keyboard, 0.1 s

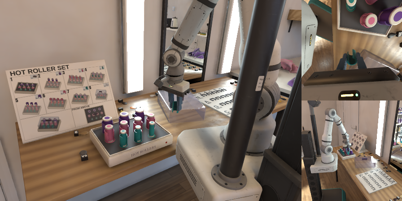R 117 396 817, 12 98 13, -73 0 69, 28. Base. Camera 533, 1 41 91, 100 -3 0

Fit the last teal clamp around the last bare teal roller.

> a14 r6 s12 q8 x8
